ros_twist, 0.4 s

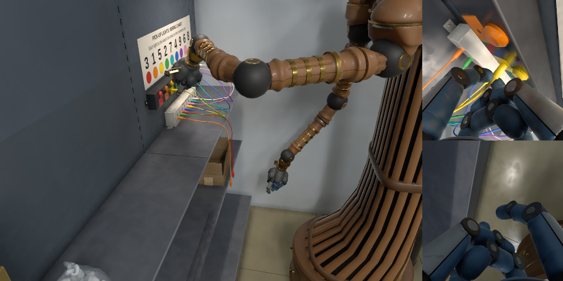R 443 -324 381, 30 -2 -95, -82 50 -27, 0, tips 0 28 136, 20 1 179, 0 -25 91, -20 0 178. L 866 18 1164, 51 -35 -79, 86 22 46, 0, tips 0 -28 137, 12 -1 178, 0 24 92, -9 0 177. Base. Camera 379 1310 1641, 23 -85 -48, -97 -23 -5

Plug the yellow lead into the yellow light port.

right_twist: {linear: {x: 0.000, y: 0.000, z: 0.000}, angular: {x: 0.00, y: 0.00, z: 0.00}}
right_gripper: {position: 0.000}
right_thumb: {thumb_x: 0.000, thumb_y: 0.000, thumb_z: 0.000}
right_index: {index_x: 0.000, index_y: 0.000, index_z: 0.000}
right_middle: {middle_x: 0.000, middle_y: 0.000, middle_z: 0.000}
right_ring: {ring_x: 0.000, ring_y: 0.000, ring_z: 0.000}
left_twist: {linear: {x: -0.009, y: 0.000, z: -0.002}, angular: {x: 0.00, y: 0.00, z: 0.00}}
left_gripper: {position: 0.000}
left_thumb: {thumb_x: 0.000, thumb_y: -0.003, thumb_z: -0.007}
left_index: {index_x: 0.001, index_y: 0.003, index_z: -0.001}
left_middle: {middle_x: 0.000, middle_y: 0.000, middle_z: 0.000}
left_ring: {ring_x: -0.001, ring_y: 0.006, ring_z: -0.002}
cmd_vel: {linear: {x: 0.001, y: 0.000}, angular: {z: -0.001}}
